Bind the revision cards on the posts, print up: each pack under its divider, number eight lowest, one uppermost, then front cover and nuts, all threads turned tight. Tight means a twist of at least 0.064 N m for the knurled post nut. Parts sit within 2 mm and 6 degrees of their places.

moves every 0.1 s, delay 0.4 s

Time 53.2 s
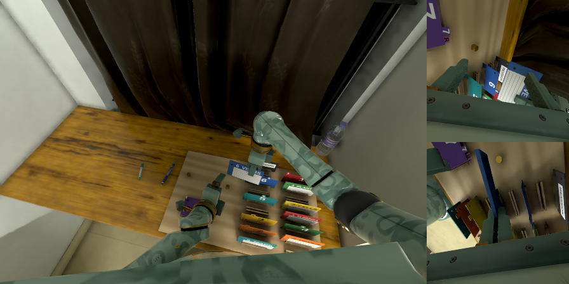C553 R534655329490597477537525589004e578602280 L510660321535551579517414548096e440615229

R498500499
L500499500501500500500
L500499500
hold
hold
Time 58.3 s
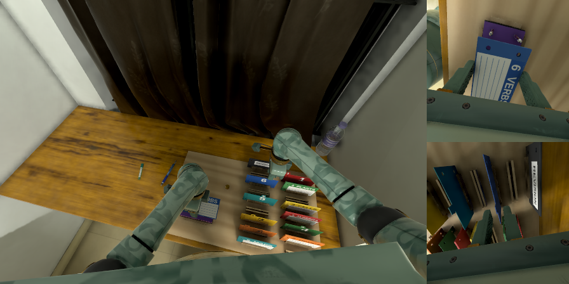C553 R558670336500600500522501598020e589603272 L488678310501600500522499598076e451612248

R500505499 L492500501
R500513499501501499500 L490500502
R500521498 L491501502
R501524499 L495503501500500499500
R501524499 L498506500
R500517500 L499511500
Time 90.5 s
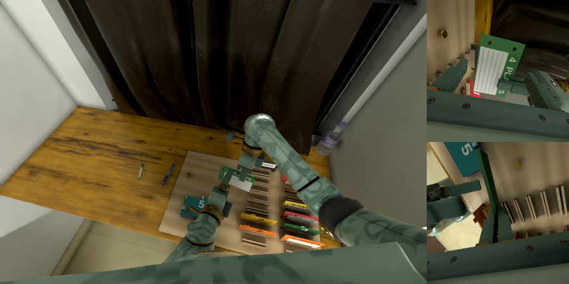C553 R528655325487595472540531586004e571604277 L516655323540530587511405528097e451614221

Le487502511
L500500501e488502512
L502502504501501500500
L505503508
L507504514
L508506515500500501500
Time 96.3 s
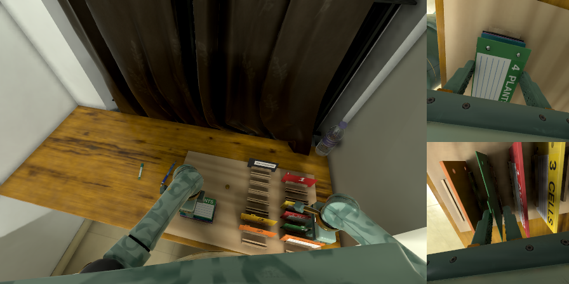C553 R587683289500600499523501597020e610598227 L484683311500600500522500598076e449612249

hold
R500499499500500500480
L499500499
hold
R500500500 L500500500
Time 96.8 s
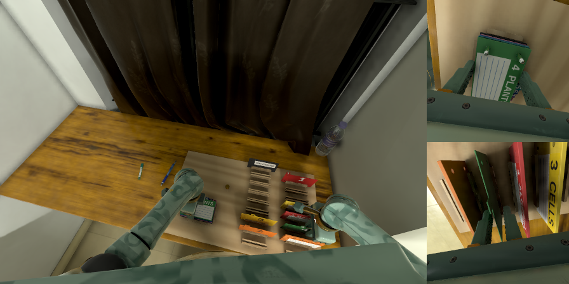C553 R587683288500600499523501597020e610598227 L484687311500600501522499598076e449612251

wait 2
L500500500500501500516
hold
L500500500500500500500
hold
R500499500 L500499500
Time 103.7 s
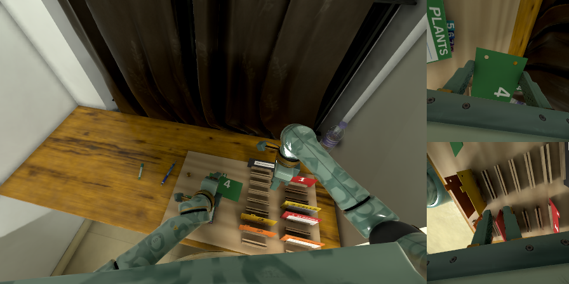C553 R560657318493599484533517593020e596604261 L504666324527572564523431569076e438614239

R544516486507496497500 L483509489481497506500
R533512489505497498500 L483510489481497506500
R522508493503498499500 L483509489482497507500
R511504497 L483508489482497507500
L484509488483497506500
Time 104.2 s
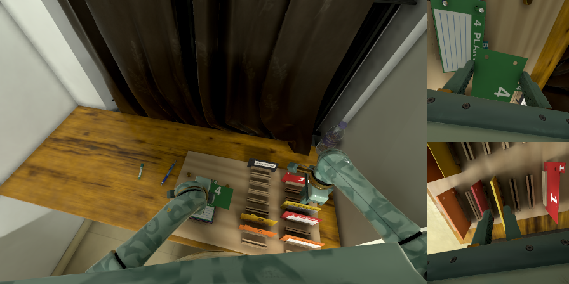C553 R586667310499600497525503597020e609600243 L495672318515592537525460588076e440614242

L486509490485498505500
L489508493489498504500
L494506496493499503500
L498503498
hold
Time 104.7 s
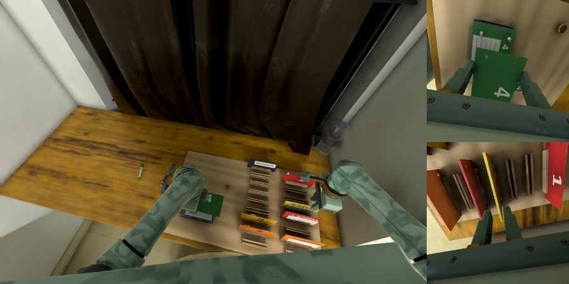C553 R592669308500600500523500597020e612598240 L487677312504600507523493597076e446613247

hold
R500500500 L499500500
R500504500500499500500 L495501501
R499508500 L492501501
R499516500501500499500 L490501501
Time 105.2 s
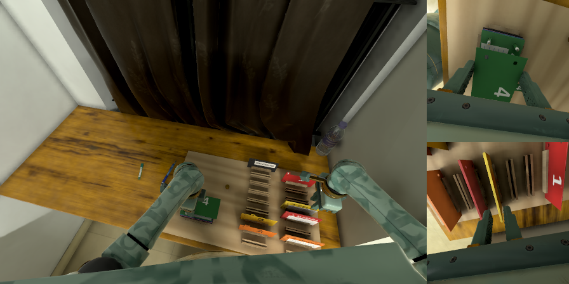C553 R592669308500600500523500597020e611598240 L485678311501600500522499597076e448612249

R500523500501500499500 L490501501
R500525500 L493503501
R500523500 L497506501
R500515499 L499510500
R500507500 L500514499
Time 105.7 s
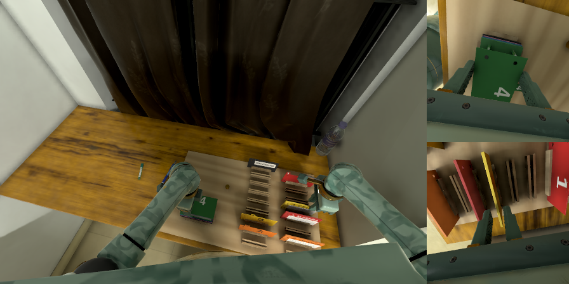C553 R592676308500600500523500597020e609600241 L481679312501600501522499598076e445612249

L500515499
L499512500
L499507500
R500500499
hold
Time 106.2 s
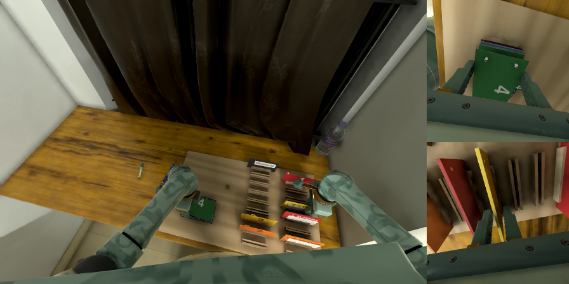C553 R592683308500600500522500597020e606602242 L480685312501600500522499598076e445612251

R499499500500500500480
hold
hold
R500500500
L499500500500500500516
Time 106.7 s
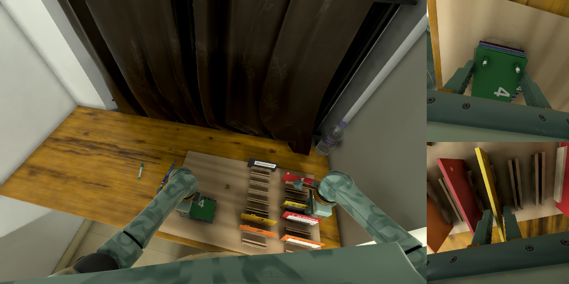C553 R592683308500600500523500597016e606602242 L480687312501600500522499598076e445612251

hold
hold
hold
R500499500 L501499500
R500493500 L502496500501500500500
R500485500e503497496 L503491501502500500500
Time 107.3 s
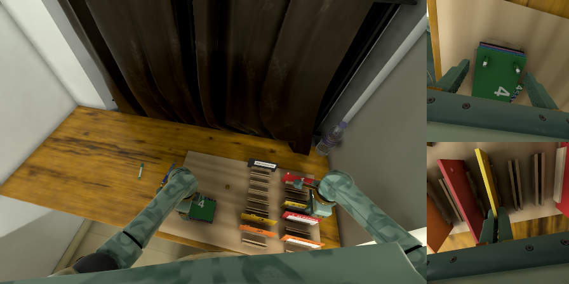C553 R592683308500600500523500597004e606602242 L480687312501600500522499598092e445612251

R500472500e508494494 L505486502506501498500
R499460500 L510482504510502496500
R496453500 L514483505514502495500
R491453502498501501500 L516485507517502494505
R481463505496502501500 L517487507518503494500
R470475508495503502500 L517488507518503494500
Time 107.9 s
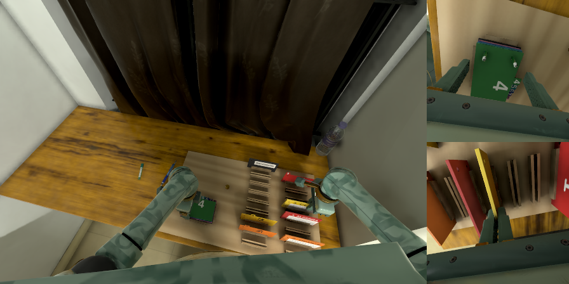C553 R592675308500600501523499597004e610599240 L482683313503600507523493597092e443613247

R462487510495503502500e483511525 L517487508518503494500
R458495511494504502500e476514527 L517486507518503493500
R457499512494504502500e474513528 L517485506518503493500
R457500512494504503500e473511528 L517485506518503494500
R457499511495504503500e473509527 L517485507518502494500
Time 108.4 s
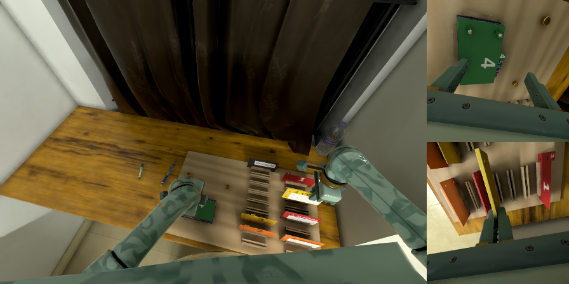C553 R582656311499600496526504597004e610598248 L491675316514592537525461589097e437614239

R458499511495504502500e472506526 L517485506518502493500
R458499511494504502500e470505526 L517485505518503493500
R457499511494504502500e469503525 L516484506518503494500
R457499512495504502500e468502524 L517484506518502494500
R458499512495504503500e468500522 L517483505519502494500
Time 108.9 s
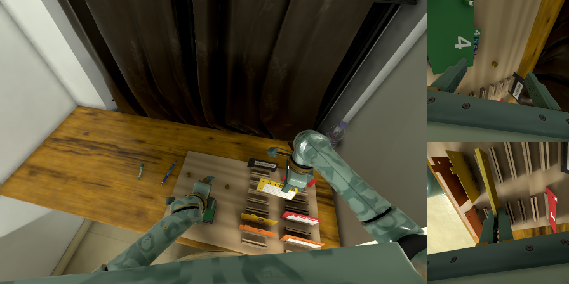C553 R559655317494599485532516593004e595604263 L500667320526573564522431569097e435615234

R462499510495504503500 L516484504518503494500e523500479
R467498508496503502500 L514485504516503494500e529499478
R478499505498502501500 L510489502512502496500e526498483
R489499503499501501500 L507494500507501498500e518498489
R496499501
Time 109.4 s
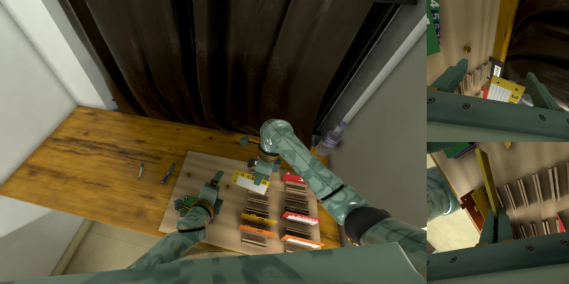C553 R536655323489596475538528588004e578604275 L509658323536544582516410541097e442615226

hold
hold
hold
Le493501505
Le487502509
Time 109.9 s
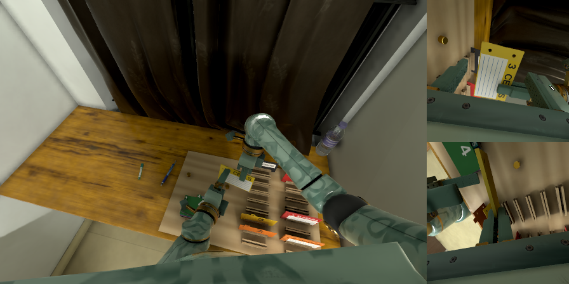C553 R528655325487595472540531586004e573604279 L513655324541530586512405528097e450615221

R500500500 L501500503
L503501507
L507502512501501501500
L509504515
L507504513e505499517
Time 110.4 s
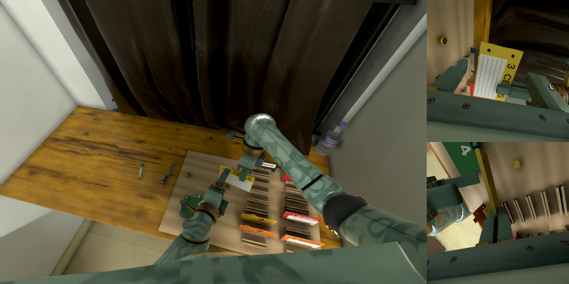C553 R528655325487595472540531586004e573604278 L513654324540530586512405527097e447615224

L503502508e499499514
L500501503e498500507
L500501500e499500502
hold
hold
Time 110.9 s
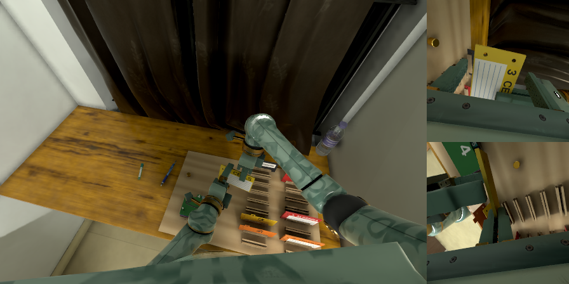C553 R528655325487595472540531586004e573604278 L516656331541529586513404526097e450615230

L500500500500500500476
hold
hold
hold
R500500500500500499516
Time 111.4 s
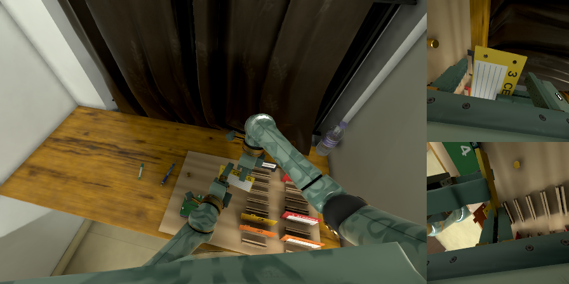C553 R528655325487595472540531586004e573604278 L517656331541530586513404527097e450615232

hold
hold
hold
hold
R502495500 L498501499498499501500
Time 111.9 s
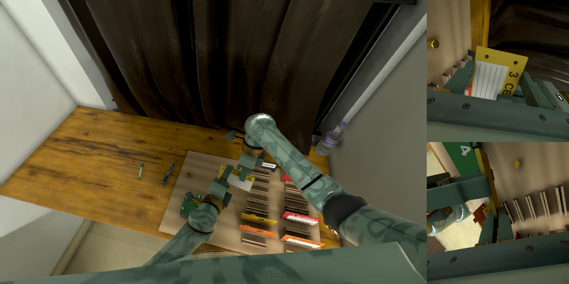C553 R528655325487595472540531586020e573603279 L517656331541530586513404527076e450615232

R505489500 L496502498496499502500
R510486498501499500500 L492505496492499503500
R515486493502498500500 L487508494487498504500
R519498483505497498500 L485511492483497505500
R521515472508495497500 L485513490482497506500
R522526465510493497500e519516452 L484513489481498506500
